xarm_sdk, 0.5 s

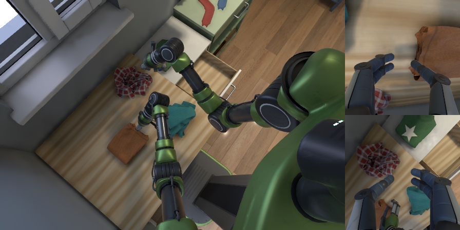R 571 -263 993, 19 -17 -97, -68 -73 0, 35, tips 0 -27 146, 12 26 146, -12 26 147. L 476 -42 802, 14 12 -98, 5 99 12, 35, tips 0 26 145, 12 -26 147, -12 -26 147. Base. Camera 210 106 1918, 15 -24 -96, -79 -61 3
right.set_servo_cartesian([571.1, -262.9, 993.3, -179.7, -14.6, -42.8])
right.set_gripper_position(239)
right.move_thumb(0.0, -26.7, 145.6)
right.move_index(11.5, 26.0, 146.2)
right.move_middle(-11.5, 25.7, 146.7)
left.set_servo_cartesian([476.4, -42.0, 802.0, 172.8, 7.8, 175.9])
left.set_gripper_position(236)
left.move_thumb(0.0, 26.4, 145.3)
left.move_index(11.5, -25.7, 146.7)
left.move_middle(-11.5, -25.6, 146.5)
base.move(0.0, 0.0, 0.0)

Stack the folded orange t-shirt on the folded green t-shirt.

right.set_servo_cartesian([571.3, -263.0, 993.1, -179.8, -14.6, -42.7])
right.set_gripper_position(238)
right.move_thumb(0.0, -27.2, 145.7)
right.move_index(11.5, 26.2, 146.3)
right.move_middle(-11.5, 26.0, 146.6)
left.set_servo_cartesian([468.6, -33.2, 850.5, 173.7, 11.2, 171.4])
left.set_gripper_position(238)
left.move_thumb(0.0, 27.0, 145.2)
left.move_index(11.5, -26.7, 146.6)
left.move_middle(-11.5, -26.5, 146.8)
base.move(-0.1, 0.0, 0.0)
